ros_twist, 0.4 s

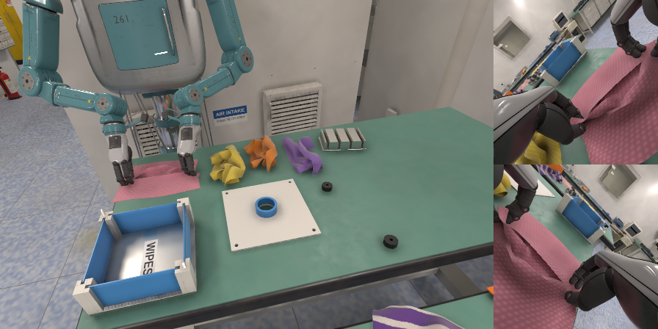R 376 -102 14, 1 -1 -100, 100 -2 1, 14, tips 15 34 123, 21 63 125, 4 63 125. L 390 86 13, 2 1 -100, -99 16 -2, 0, tips 16 -40 122, 21 -55 124, 4 -56 124. Base. Camera 1102 175 503, -81 10 -57, 18 98 -8

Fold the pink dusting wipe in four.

right_twist: {linear: {x: -0.001, y: 0.001, z: 0.042}, angular: {x: 0.00, y: 0.00, z: 0.00}}
right_gripper: {position: 0.026}
right_thumb: {thumb_x: 0.000, thumb_y: -0.009, thumb_z: -0.002}
right_index: {index_x: 0.000, index_y: 0.009, index_z: 0.002}
right_middle: {middle_x: 0.000, middle_y: 0.006, middle_z: 0.002}
left_twist: {linear: {x: 0.001, y: -0.001, z: 0.000}, angular: {x: 0.00, y: 0.00, z: 0.00}}
left_gripper: {position: 0.000}
left_thumb: {thumb_x: 0.000, thumb_y: 0.000, thumb_z: 0.000}
left_index: {index_x: -0.002, index_y: 0.002, index_z: -0.001}
left_middle: {middle_x: 0.000, middle_y: 0.000, middle_z: 0.000}
cmd_vel: {linear: {x: 0.000, y: 0.000}, angular: {z: 0.000}}
